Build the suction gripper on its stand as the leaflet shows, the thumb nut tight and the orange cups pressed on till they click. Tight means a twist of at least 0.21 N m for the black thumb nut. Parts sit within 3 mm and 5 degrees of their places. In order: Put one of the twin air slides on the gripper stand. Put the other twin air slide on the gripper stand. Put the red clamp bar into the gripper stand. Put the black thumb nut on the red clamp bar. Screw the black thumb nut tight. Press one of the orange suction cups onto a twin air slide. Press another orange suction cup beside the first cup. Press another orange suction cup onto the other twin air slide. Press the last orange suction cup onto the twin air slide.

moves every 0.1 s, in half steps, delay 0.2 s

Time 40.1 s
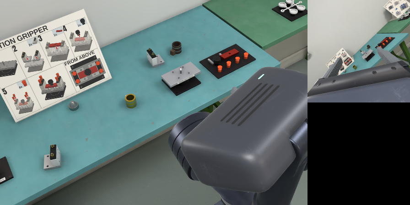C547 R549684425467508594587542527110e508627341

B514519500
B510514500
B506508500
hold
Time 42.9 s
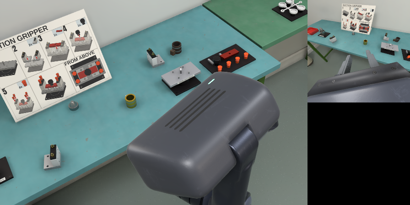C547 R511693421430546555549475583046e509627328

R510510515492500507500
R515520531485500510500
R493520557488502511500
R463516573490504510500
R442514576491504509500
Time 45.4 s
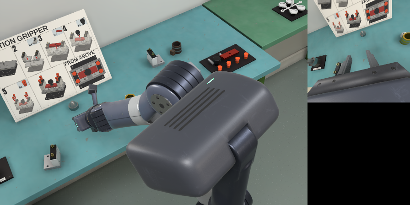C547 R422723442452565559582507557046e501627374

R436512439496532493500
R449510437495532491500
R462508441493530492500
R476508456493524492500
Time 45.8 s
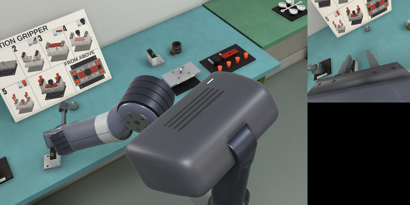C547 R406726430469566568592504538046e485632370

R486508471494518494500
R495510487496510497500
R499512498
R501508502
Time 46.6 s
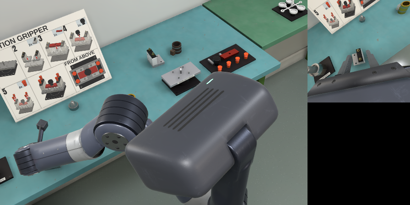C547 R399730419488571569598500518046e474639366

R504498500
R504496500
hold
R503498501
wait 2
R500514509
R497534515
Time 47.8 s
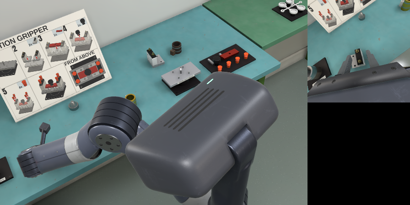C547 R398738423488570570598499517046e470643368

R499538510
R502528503
R503514501
hold
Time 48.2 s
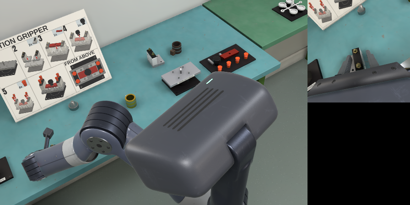C547 R397748427489570570599499517046e464649371

hold
R502498499500500500460
R502498499500500500460
R502498499500500500460
R503498501500500500464
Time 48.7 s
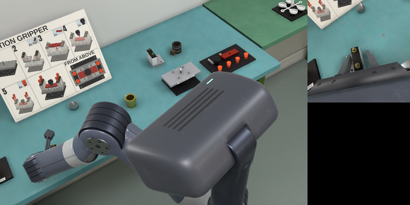C547 R397750427489570570598499517045e463650372

hold
R503498501
hold
hold
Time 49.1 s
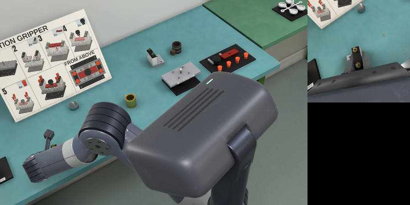C547 R397750427489570570598498517022e463650371

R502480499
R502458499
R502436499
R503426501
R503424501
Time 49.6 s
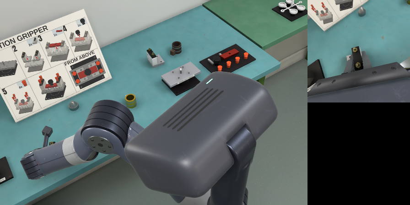C547 R397744427489571570598498517022e465648371

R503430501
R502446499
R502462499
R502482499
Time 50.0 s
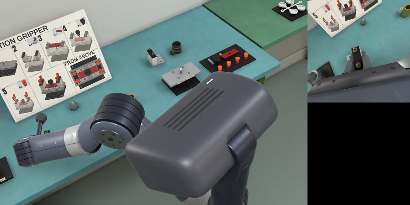C547 R397729427489571570599498517022e472642369

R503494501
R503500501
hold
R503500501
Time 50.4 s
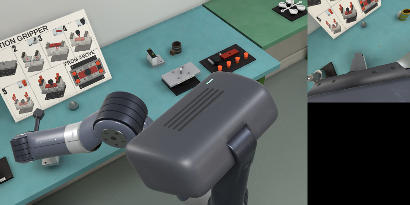C547 R396726427489571570599498517000e473640369

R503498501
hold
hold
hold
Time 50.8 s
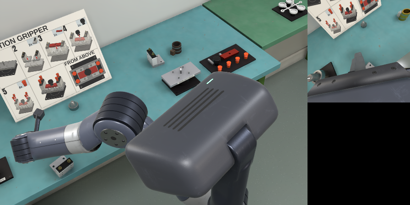C547 R396726427489571570599498517000e473640369

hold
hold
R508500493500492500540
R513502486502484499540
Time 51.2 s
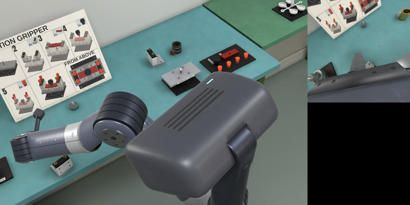C547 R396726427489571570599498517000e473640369

R518502479502476499540
R520504475502472499540
R524506473502470499540
R523506471499468498540
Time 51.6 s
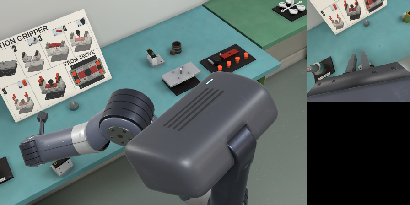C547 R399727423480570568595497531021e477637368

R524506469499468498540
R525506470500468500537
R525506470498468501500
R523506471496470500500
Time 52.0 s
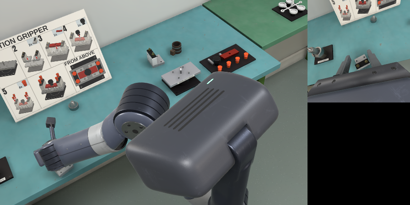C547 R404728417465570562585496553057e485632366

R519512476498476501500
R514516483498484501500
R509516491
R505510497
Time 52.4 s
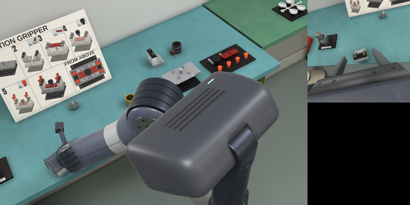C547 R408731411453571552572498569080e492628365

R502506499
hold
hold
hold
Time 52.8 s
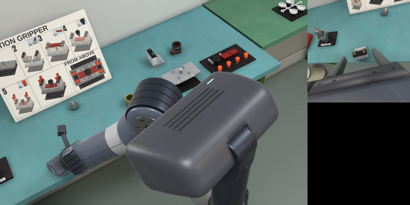C547 R408733410452571551571498570080e492628365

R494522510
R486546519
R480560525
R479562523500502500500
R488554516
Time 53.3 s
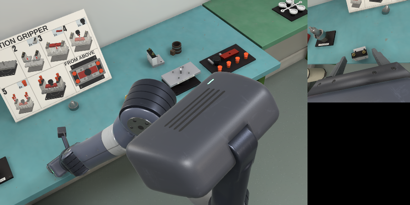C547 R407738412452571551571498570080e487631368

R497538506
R501518502
hold
R503498501
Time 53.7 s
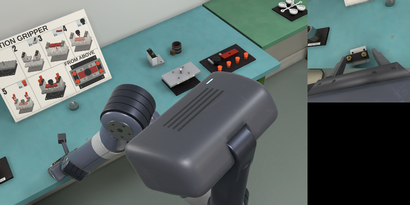C547 R403750416452571551572498569080e477638372

R503498501500500500460
R502498499500500500460
R502498499500500500460
hold
hold
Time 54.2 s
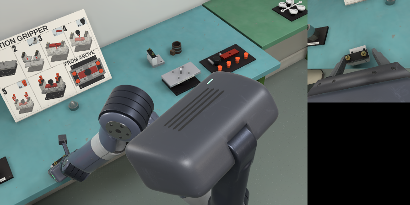C547 R403751416452571551572498569080e476638372

hold
R503498501499500503460
R503498501499500503460
R503500501500500500460
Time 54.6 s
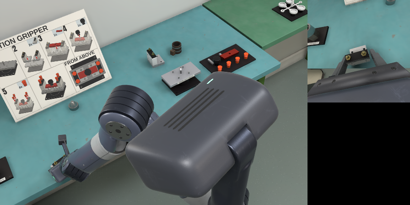C547 R403751416452571551572498569065e476638372

R503500501500500500490
R503500501500500500490
R503500501500500500490
hold
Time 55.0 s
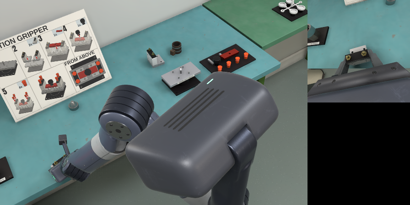C547 R403750416452571551572498570058e476638372

hold
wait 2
R503478501
R501454502
R500428500
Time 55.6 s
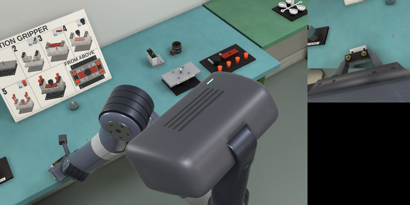C547 R403750416452571551572498570058e477638372

R502414499
R502410499
R501420502
R501438502
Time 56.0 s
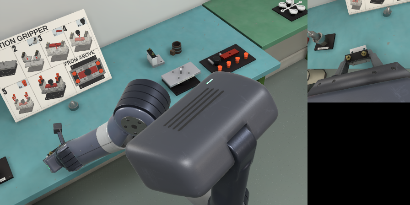C547 R403733416452572551572498569058e488631368

R501458502
R501478502
R503490501501500502500
hold
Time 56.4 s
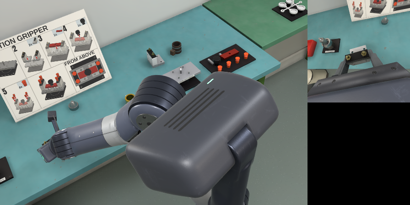C547 R403724416452572551572498569058e493628367

hold
hold
B500496500
B500489500
B500480500
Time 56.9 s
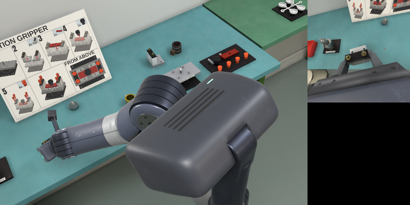C547 R403723416452571551572498570058e494628366

B500472500
B500465500
R502498499 B499459500
B499453500
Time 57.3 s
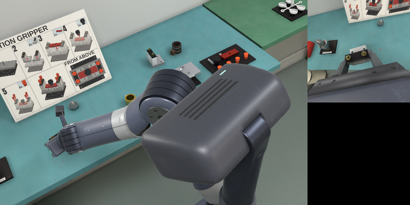C547 R409723421452571551572498569058e500628372

B500446500
B500442500
B499438499
B499434499
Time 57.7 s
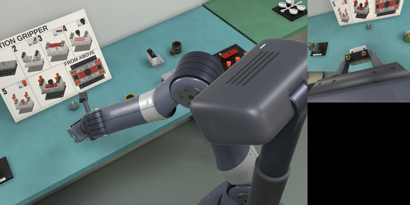C547 R425723434452571551572498569058e516628385

B500431500
B500431500
B499430500
B499431500
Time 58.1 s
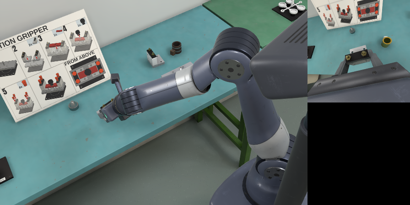C547 R451723455452571551572498569058e544628408

B499433500
B500435500
B500437500
B500442499
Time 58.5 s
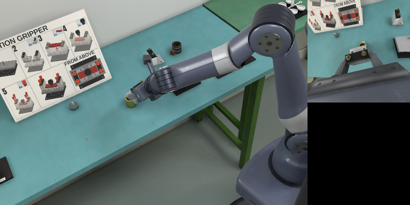C547 R471723472452571551572499569058e562628422

B499447499
B499453500
B500459500
B500466500
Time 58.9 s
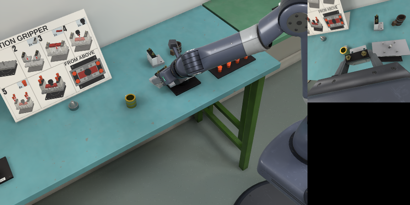C547 R492723488452571551572499569058e582628439

B500474500
B500482500
B500490500
hold
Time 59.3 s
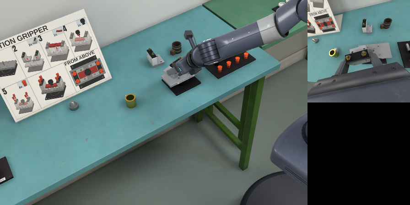C547 R505723499452571551572499569058e596628450

hold
R503496505507494505500
R506494510512488509500
R509496516509478509500
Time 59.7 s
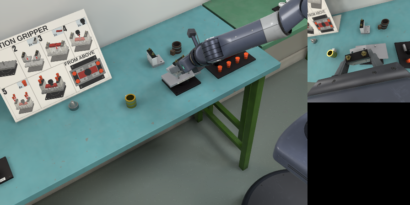C547 R505723500452571551572498569058e596628450

R512496518506470506500
R514496522505466504500
R514496522505464504500
R516498521503464505500
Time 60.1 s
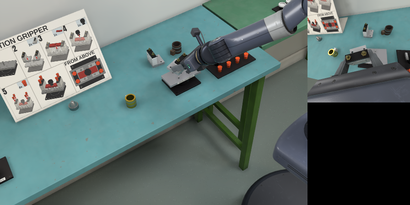C547 R507723503438565545557497582058e600627453

R514494522505464509500
R515494524509466511500
R515494524509466511500
R514494522505464509500
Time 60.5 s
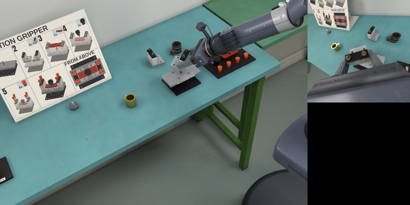C547 R509723507427561530536497593058e602627458

R515496519502462503500
R516498516500464500500
R518500515499464498500
R518500515500464496500
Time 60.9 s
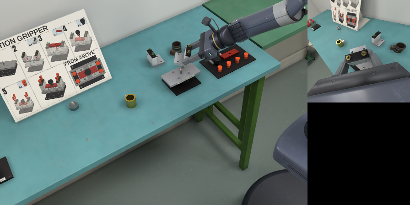C547 R512722512418556510509495599058e603629466

R518500515501464493500
R517500514500466491500
R518500513500466488500
R518502513503466485500
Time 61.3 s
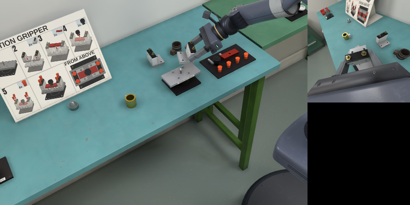C547 R515723516420559487481496598058e602632474

R518502513505468484500
R516502512503474485500
R514502508502482487500
R507506505502490495500
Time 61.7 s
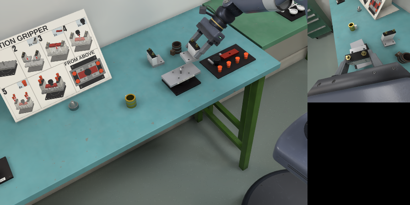C547 R519723519433567469456498590058e600636481

R503510501501496497500
R502506499500498500500
hold
hold
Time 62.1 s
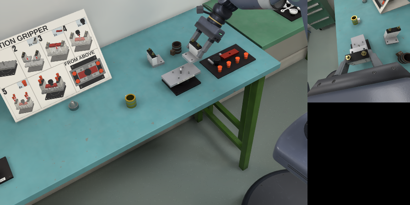C547 R520725520441572464448500585058e598639484

hold
hold
R493516495
R484534493
R486538492
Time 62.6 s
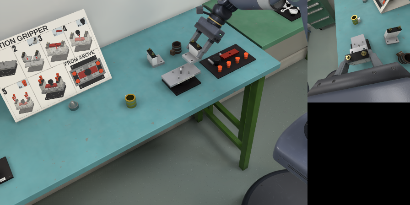C547 R519727520440572463448500585058e597640484

R493530495501500502500
R496520497
R499512498
R502512499
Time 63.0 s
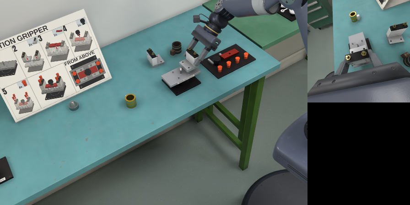C547 R517734519440571463447500585058e595642486

R503512498
R502512499
R502510499
R502504499
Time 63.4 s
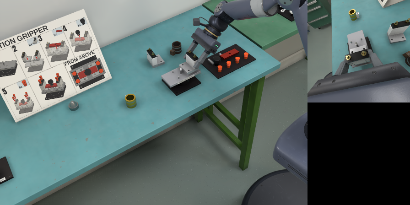C547 R517738518440571463447500585058e594644487

hold
hold
R502502499500500500516
hold
hold
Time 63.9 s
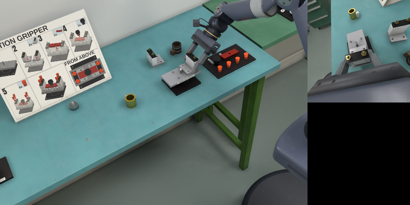C547 R517738519440571463447500585058e593644488

hold
hold
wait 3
R502472499
R502444499
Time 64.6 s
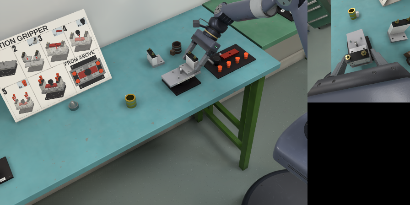C547 R517739519440571463447500585074e593644488

R499418498501500502500
R497402499500504504500
R492394502498510508500
R488396507497514511472
